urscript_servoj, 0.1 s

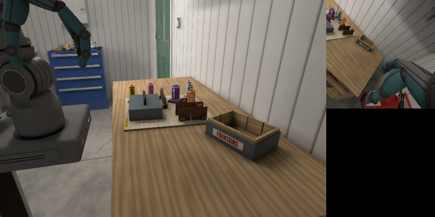R joints 16 -11 -57 99 27 76 -78, 217 -307 330, 0 -1 -100, 100 0 0, 70, tips 13 -2 105, 18 80 106, 3 82 105. Torso joints 521. Base. Camera 309 -610 370, 20 90 -39, 98 -22 -1
servoj([0.2802, -0.1871, -0.9998, 1.7336, 0.4703, 1.3311, -1.3624])
rq_move(32)
set_thumb([0.013, -0.002, 0.105])
set_index([0.018, 0.080, 0.106])
set_middle([0.003, 0.082, 0.105])
set_torso([0.521])
set_base([0.000, 0.000, 0.0000])

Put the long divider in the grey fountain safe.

servoj([0.2871, -0.3308, -0.7495, 1.9364, 0.3501, 1.0880, -1.1774])
rq_move(94)
set_thumb([0.013, 0.009, 0.105])
set_index([0.018, 0.070, 0.106])
set_middle([0.003, 0.070, 0.105])
